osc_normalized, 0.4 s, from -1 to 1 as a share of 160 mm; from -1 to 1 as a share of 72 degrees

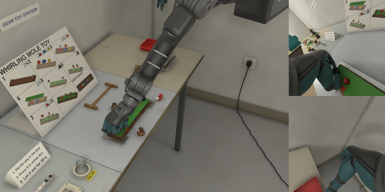R 561 25 201, -1 32 -95, 74 -64 -22, 72, tips 15 -12 123, 16 105 124, 6 44 75, -10 40 66. L 152 791 22, 1 0 -100, -21 -98 0, 11, tips 17 -29 105, 18 -65 106, 7 -44 73, -10 -40 65. Base. Camera -514 1403 862, 52 -61 -59, -75 -66 1

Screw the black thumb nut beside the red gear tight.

[0.000, 0.000, 0.000, 0.000, 0.000, 0.000, -0.50, 0.000, 0.000, 0.000, 0.000, 0.000, 0.000, 0.000, 0.000, 0.000, 0.000, 0.000, 0.000, 0.006, 0.012, 0.012, -0.002, -0.004, -0.348, 1.00, 0.009, -0.071, -0.040, 0.013, 0.071, -0.038, 0.000, 0.000, -0.024, 0.000, -0.001, -0.025, 0.000, 0.000, 0.000]
